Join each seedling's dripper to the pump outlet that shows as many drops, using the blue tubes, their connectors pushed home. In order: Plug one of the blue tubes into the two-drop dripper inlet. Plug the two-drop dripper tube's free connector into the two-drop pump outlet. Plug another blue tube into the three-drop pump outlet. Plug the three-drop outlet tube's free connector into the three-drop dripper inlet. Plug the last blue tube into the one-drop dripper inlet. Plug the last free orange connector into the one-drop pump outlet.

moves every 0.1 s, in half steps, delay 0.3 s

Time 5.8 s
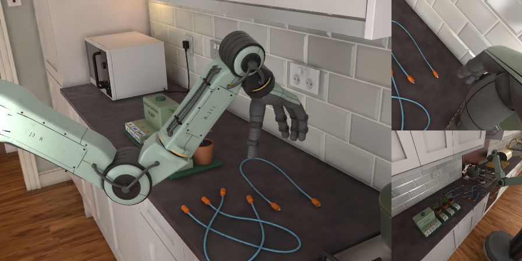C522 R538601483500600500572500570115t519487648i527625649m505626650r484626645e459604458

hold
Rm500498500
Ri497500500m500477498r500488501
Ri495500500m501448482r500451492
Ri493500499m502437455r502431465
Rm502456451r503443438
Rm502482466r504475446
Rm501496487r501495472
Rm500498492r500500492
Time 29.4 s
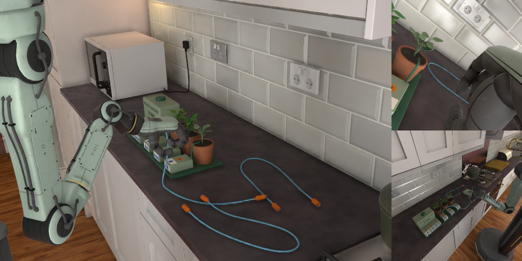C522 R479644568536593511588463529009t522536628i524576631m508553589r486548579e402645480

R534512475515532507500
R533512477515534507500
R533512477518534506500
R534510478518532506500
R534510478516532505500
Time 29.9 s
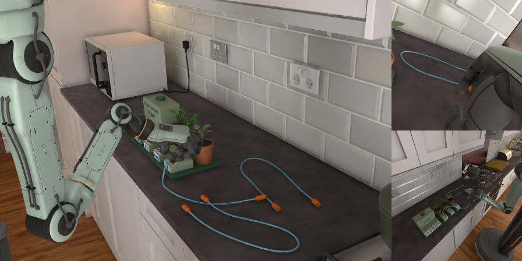C522 R488647560532594515595469494009t522536628i524576631m508553589r486548579e404645483

R533510480516532502500
R531510479517534501500
R533508480517534501500
R533510480516534502500
R533510480514534501500
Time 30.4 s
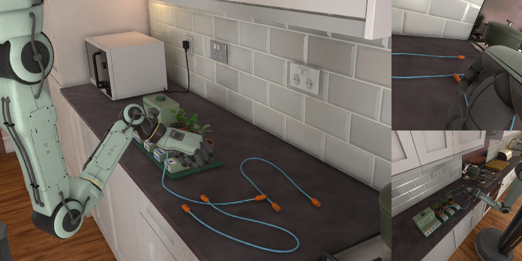C522 R497651555532592521589478460009t522536628i524576631m508553589r486548579e407644487

R533508480513534500500
R533508480513536500500
R535508481510536500500
R536510482509536502500
R539510479509536502500
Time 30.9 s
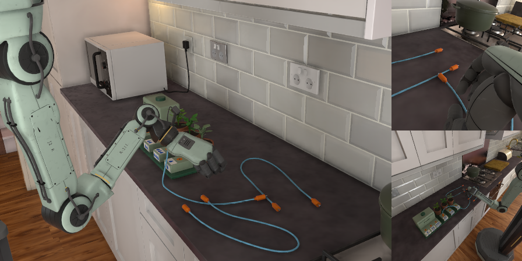C522 R506653549539589523571487431009t522536628i524576631m508553589r486548579e411644493

R547512475509536502500
R556518470508536503500
R561526469506532505500
R559532475505522504500
R548532484503512502500
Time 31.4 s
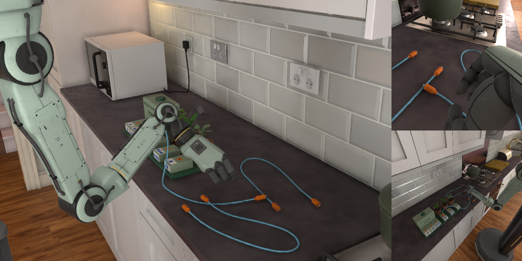C522 R518656543545587517543496410009t522536628i524576631m508553589r486548579e420642501

R525524494
R508514499500502500500
hold
hold
R505504504
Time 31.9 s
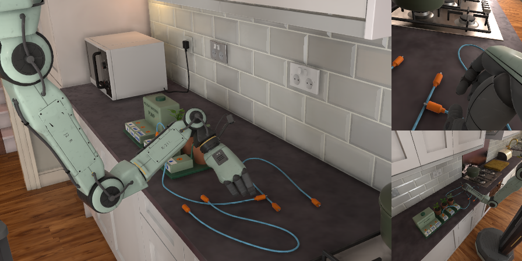C522 R531664537545588513526501404009t522536628i524576631m508553589r486548579e430639505

R511510506
R523518510500502500500
R530524513
R529528512500502500500
R521532509500502500500
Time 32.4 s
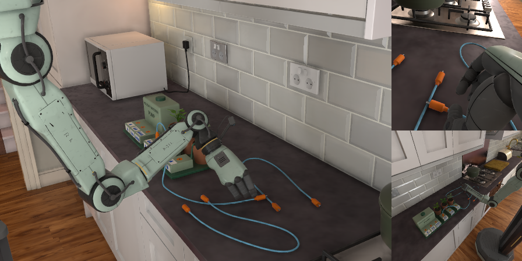C522 R532666538545588512526500403009t522536628i524576631m508553589r486548579e431638506

R514526505
R506520502
R502512501
R500506500
hold
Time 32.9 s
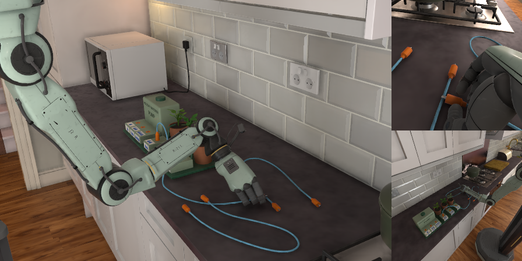C522 R539673540545588511524500403009t522536628i524576631m508553589r486548579e436636509

hold
Rt500503500i500497500
Rt500504500i500495500
hold
Ri501495500
Ri501495500
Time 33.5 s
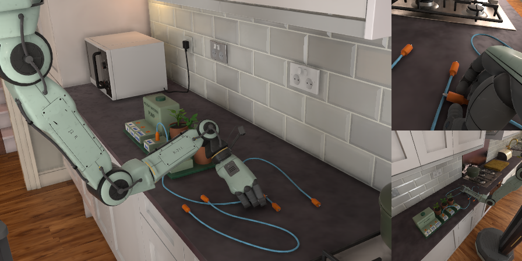C522 R539675540546588512524501403007t522538628i524575631m508553589r486548579e436636509

Rt500500499i500497498
Rt501508495i502491494m500500497r500501497
Rt502516492i503486491m500500496r500500496
Rt501511495i502490495m500500496
Rt501508498i500493498m500500496r500500497
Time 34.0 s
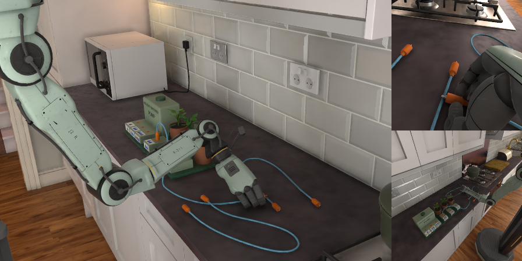C522 R539675540546588512524500403002t522539628i524570630m508553589r486548579e436636509

Rm500500496r500500497
Ri501492497m500500496r500500497
Rm500500496r500501497
R500496500m500500496r500501497
R500488500
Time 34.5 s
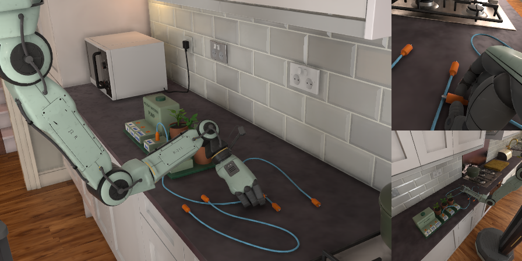C522 R539675540546588512524500403001t522541628i524569630m508553582r486548573e436636509

R492472507498498499500m500501497r500501497
R477454517498496499500
R454448530494488498500
R433452545490478497500t502509496i502491495r500502499
R426462551488472496500t502511495i502489494
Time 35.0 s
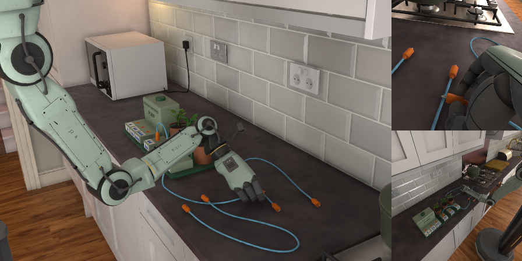C522 R538671541546588512525500403001t522541628i525569630m508554576r486550569e435636509

R430472549487468497500t502513494i502487493
R437480543486466499500t502515493i502486492
R446484537486466499500t503517491i503484490
R452486534484466501500t503519490i504483489
R453486535483466499500
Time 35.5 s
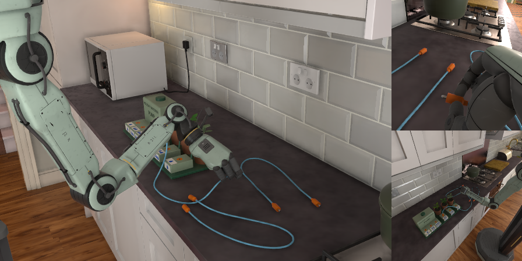C522 R520659553545588513547489412001t522541628i524568630m508554576r486552567e425639508

R453486532482468501500t503520489i503481489
R453486532482470501500t503517492i503485492r500500499
R455486533480470500500t502514494i502487494m500501499
R456486534477470500500t502512495i502489495
R456486534476470499500t502509496i502491496
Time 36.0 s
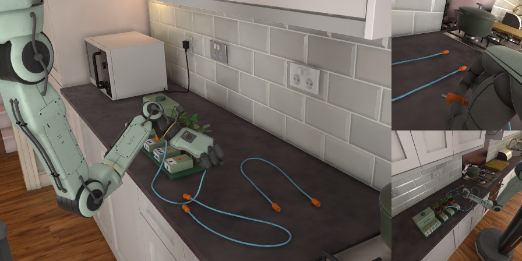C522 R506655563541590512571477434000t522541628i525568630m508554576r486552567e417641504

R455486536477472497500
R452484536478472496500
R452484536478472496500
R454484538478470493500
R454482540479470491500m500499501r500500501
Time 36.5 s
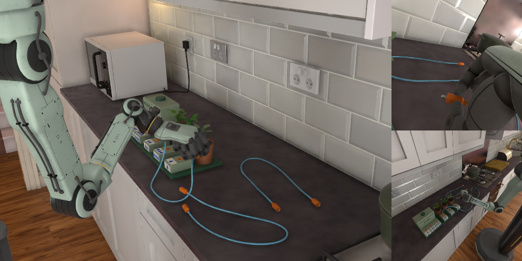C522 R494651572540591503585464463001t522541628i525569631m508555575r486552567e413642504

R452482544479470491500
R452480544479472491500
R450480545480470493500
R449480547480470493500
R449478547482470491500t502512495i501489494
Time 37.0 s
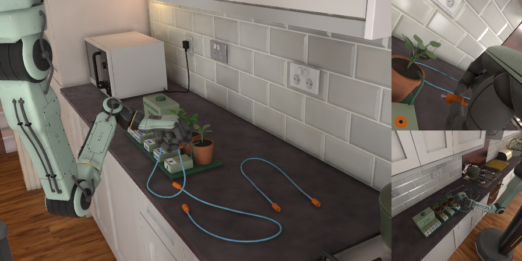C522 R481646583547588496588452497001t522541628i525569631m508554576r486552567e409642504

R451478548482470491500t502511495
R452478549480470493500t502512495i502489494
R453476552480470493500t502511495m500500499r500500499
R453476552482470491500t502509496i502491495
R453478552482468491500t502512495i502489494
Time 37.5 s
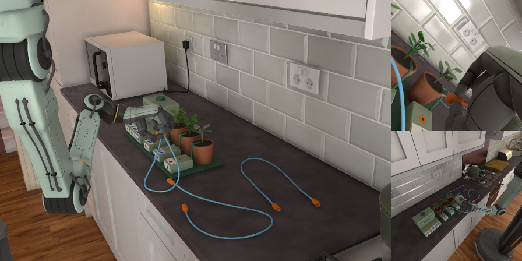C522 R466639597557582494578448534001t522541628i524569631m508554576r486552567e405642508

R454482553480468493500t503514494i503487493
R456484554479470491500t502512495i502489494
R459486554479470491500t502513494i502487493m500500501r500500501
R460488555480470490500t503515492i502485491
R463494555480470490500t503517491i504483490
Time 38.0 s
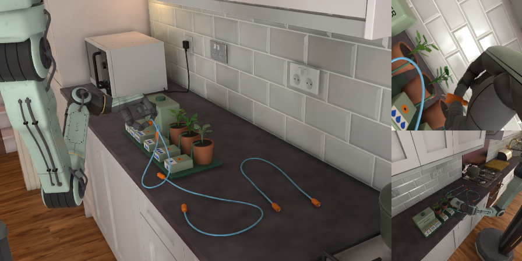C522 R455634611564576496562451561001t523542628i526569631m508554575r486552567e403640512

R466496555481472488500t503519490i504482489
R466498555481472488500t503520489i504481488
R468500556483470487500
R470506555484470485500
R474508553484470485500
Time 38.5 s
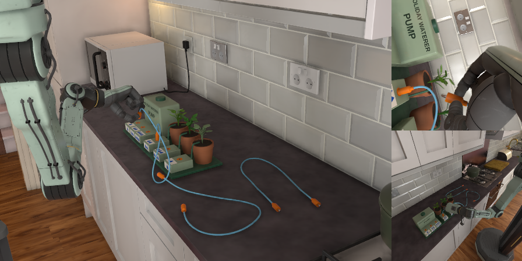C522 R445632626573568500537460584000t523542628i524568631m508554576r486552567e401638520

R476510552485470483500
R477512553488470483500
R477514553488470483500
R480516553489468484500
R480520555491466486500
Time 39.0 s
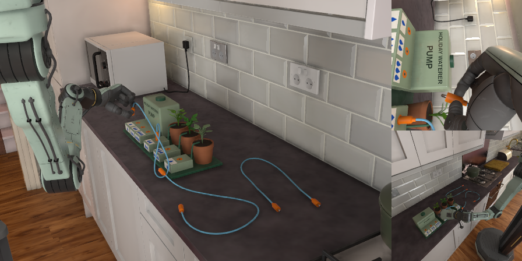C522 R437633642581557511507472596000t523542628i525568631m508554576r486552567e399635525

R482522559491466486500
R482528567491466486500
R483536575493466487500
R500548573492470491500
R528558562492476494500
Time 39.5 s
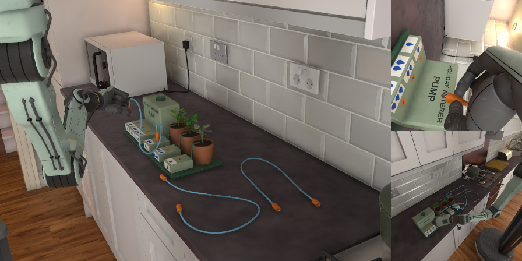C522 R431637659583546531474484595000t523542628i525568631m508554576r486552567e400634529

R543554546494482498500
R548536529497490500500
R539518518
R523508510t502520489i504480487
R509504504t501519490i503481489
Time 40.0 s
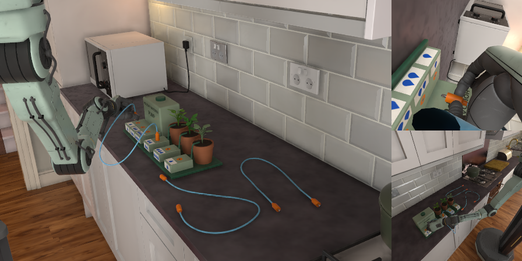C522 R435650676578543545453493588000t523542628i525568631m508554576r486552567e404629538

Rt501515493i503485492m500501499r500500499
Rt501511495i502489494m500501498r500501498
Rt501510496i502490495m500500499r500500499
hold
Rm500500501
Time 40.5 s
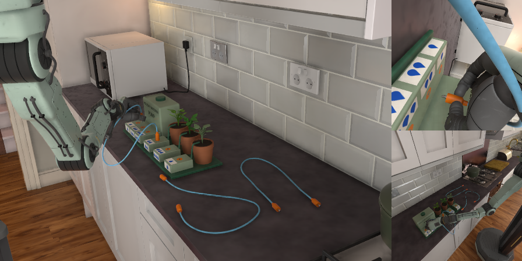C522 R440652678578543546453493588001t522541628i524568631m508554575r486552567e407627540

hold
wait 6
R500506500
R500512497
R500518497502498501500
R498520499
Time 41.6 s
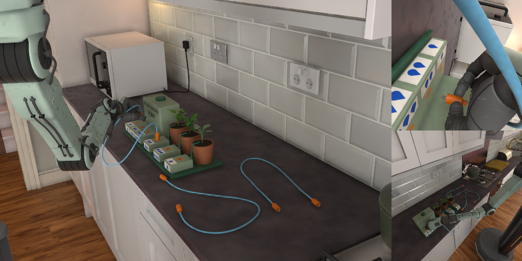C522 R440652678578543546453493588001t522541629i525568631m508555575r486552566e407627540

R500518500500504500500
R500514500499510502500
R499510502499520502500t502511495i502488494r500500501
R499508502500526500500t501510495i501489494
R499508502500522500500t502512494i502487493
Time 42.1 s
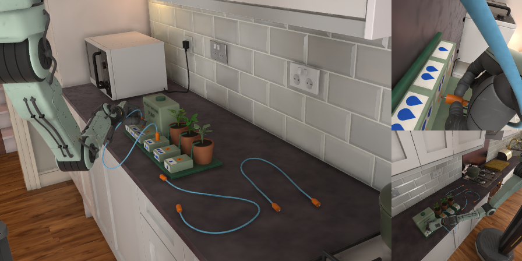C522 R440657678578543544454492588001t522541629i525568631m508555575r486552566e407627540

R499508502500516500500t503515493i503486492
Rt503517492i503484491
Rt504519490i504482489
Rt504520489i502480488
Rt505522488i503480487
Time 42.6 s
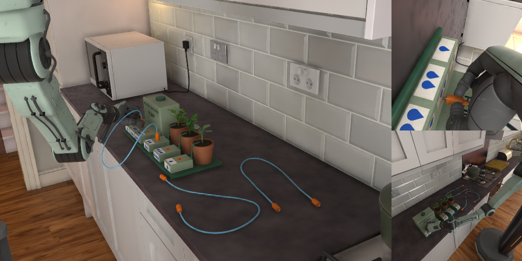C522 R440658677585544530470492595001t521541628i525568631m508555575r486552567e403623546

hold
hold
R501510498503502502500
R502520497509502504500
R504526495508490503500
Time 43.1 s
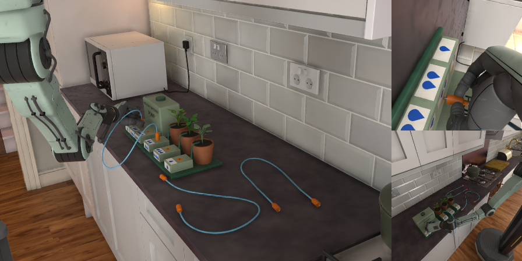C522 R440658677585544530471492595001t520541629i525568631m508555575r486552567e403623546

R504526495503474502500
R505524494499470502500
R504518495499472502500
R502518497497476500500
R502518497498478499500
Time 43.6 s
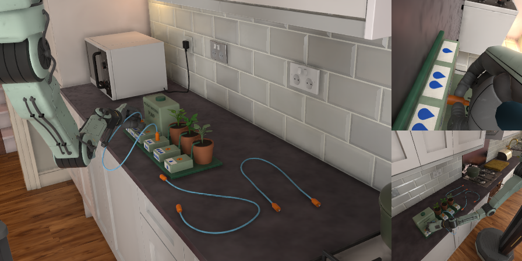C522 R439660677580544541461486591000t519542628i524568631m508555575r486552567e405625542

R502518497498482499500
R504518498498484499500
R504518498498484499500
R502518497500484500500
R504516498500486500500
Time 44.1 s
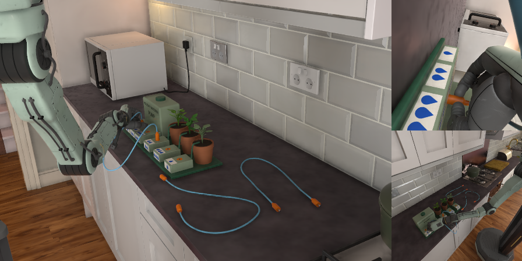C522 R439660677570544556443486581001t520542628i524568631m508555575r486552567e409629537

hold
hold
hold
R500508500t505521489
R500500500t505518491i504483490m500499502r500499502
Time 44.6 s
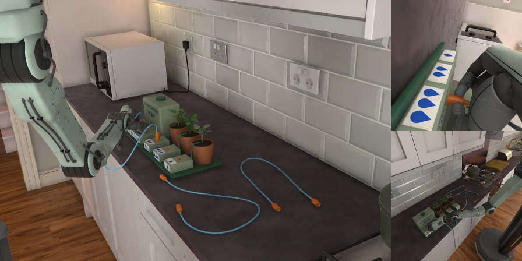C522 R439660678564544563435486575000t520542628i524568631m508555575r486552567e412630535

R500498500t503507496i501494495m500498508r500498506
Rt502498499i499505499m500500509r500497510
Rt502495500i499508500m500499511r500499508
Rt502495501i499508501r500499507
Rt501496501r500499505
Rt500499500i500501500r500499504
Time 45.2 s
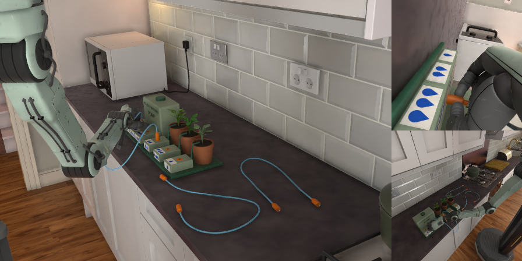C522 R439660678564544563435486575001t521541628i524570630m508553582r486550573e412630535

hold
R498500499
R494498495i500499500
R484494485
R465486466r500500499
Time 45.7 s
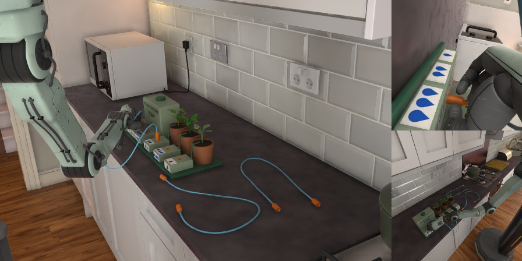C522 R439660678564544563435486575009t522536628i524577631m508552589r487548582e412630535

R449478448
R437470434500504500500r500500498
R440466424500506503500
R464466415500512503500
R492468408499518502500
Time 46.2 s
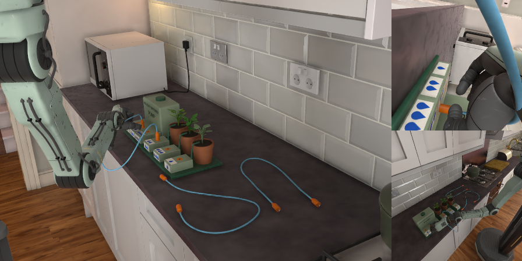C522 R430656669564544563435486575009t522536628i524576631m508552589r487548581e408634527

R519470406498522503500
R535472408498526506500
R547476412498532506500
R556478414498536503500
R559478417498536503500
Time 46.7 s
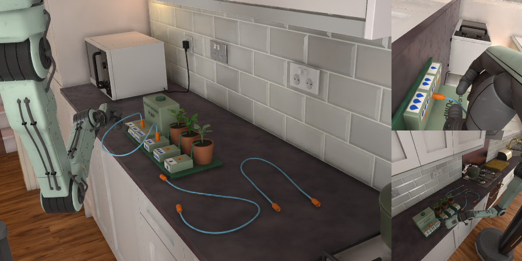C522 R427647642571547551449485585009t522536628i524576631m508552589r487548580e404642504

R560480418498536506500
R562484419498536506500
R565488419498536503500
R566490420498536503500
R568496421498538506500
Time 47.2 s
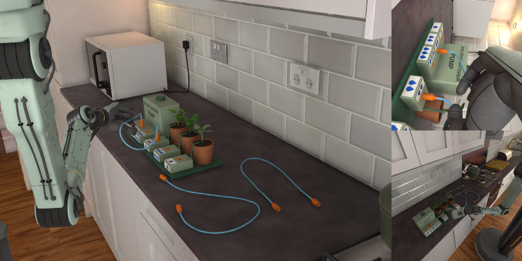C522 R442642620580552529476484596009t522536628i524576631m508552589r487548580e404644495

R571502423498538506500
R574510426499536504500
R576516427499536504500
R576520430498536503500
R579524432496536505500
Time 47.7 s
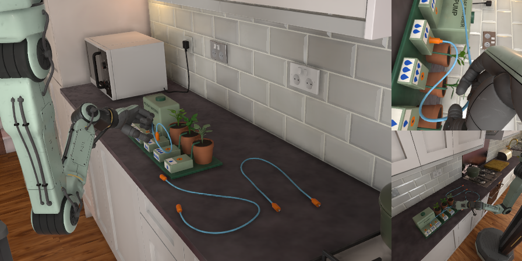C522 R460641597582557501509485598009t522536628i524576631m508552589r487548580e404644488

R580528435498536506500
R581530436499538504500
R583530438499538504500
R585526439498536506500
R587524438498536506500
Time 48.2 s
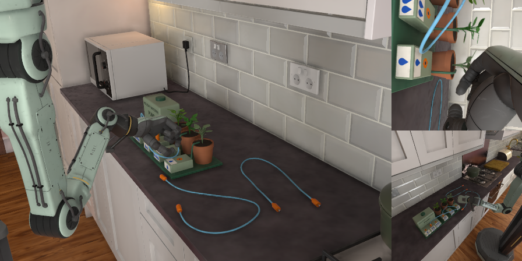C522 R481647577575561474542486590009t522536628i524576631m508552589r487548580e405645486

R590522438498536506500
R590518438500536507500
R589514440501536506500
R592512439501536506500
R595510442501536506500
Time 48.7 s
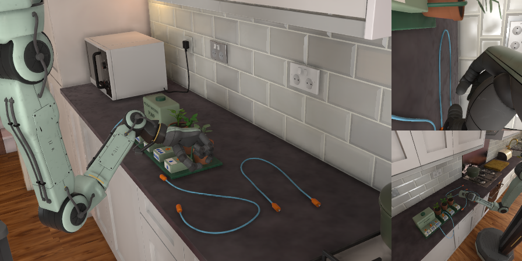C522 R503653558558565451570491571009t522536628i524576631m508552589r487548580e409644492

R595506442499534504500
R596506440500528503500
R596506440500522503500
R593510440502518501500
R585516442500512500500
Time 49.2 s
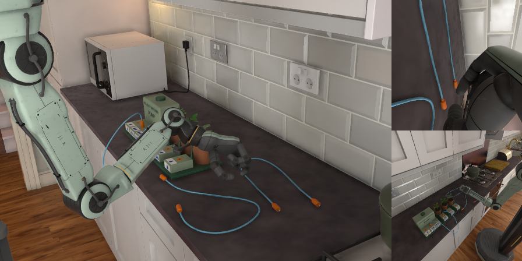C522 R527656541535568435590495544009t522536628i524576631m508552589r487548580e422641502

R569522449
R546526462
R524522478500500500500
R508514489
R502506497
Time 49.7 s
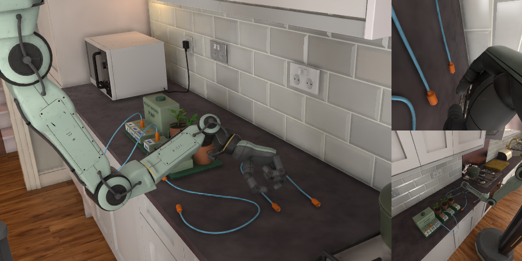C522 R548660526526568432595496532009t522536628i524576631m508552589r487548580e435637505

hold
hold
R500506503497500498500
R500514503492500497500
R499524504486500495500
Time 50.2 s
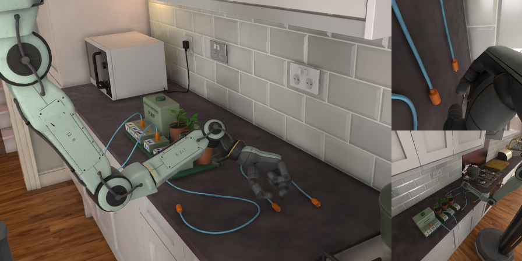C522 R550663524526568432595496532009t522536628i524576631m508552589r487548580e436637504

R500532507482500494500
R499534504486500495500
R502530501492500497500
R501522498
R500516497
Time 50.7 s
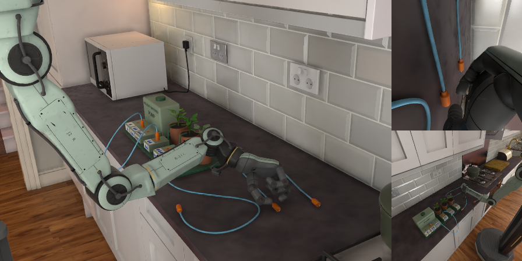C522 R550669525529559425594496532009t522536628i524576631m508552589r487548580e436637505

R500510497
R501506498
Rt501500501
hold
hold
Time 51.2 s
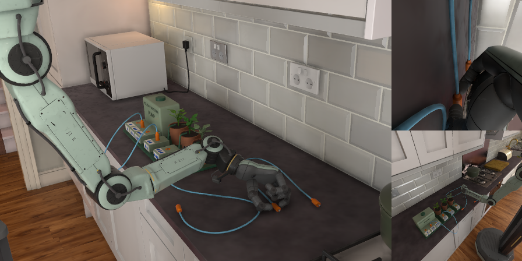C522 R550673524529558424594495533008t521537628i524576631m508552589r487548580e435637506

Rt501502501i500496500
R500504497t501504501i501495500
Ri501495500
Rt501503500i501495500
Ri501495500
Rt501499500i501494500
Rt501502498i501496497m500500499r500500499
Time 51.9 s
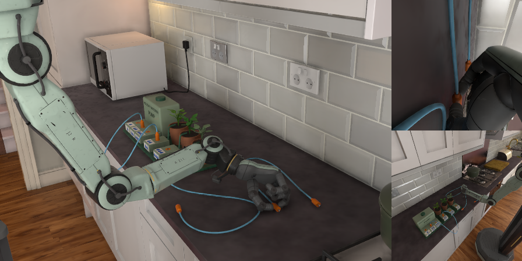C522 R550673524529558424594495533004t521539629i524573631m508552589r487548580e435637506

Rt501506496i501493495m500500496r500500497
Rt501510495i501490494r500500496
Rm500500496r500500496
Rt501510496m500500496r500500497
Ri502490495m500500496r500500497
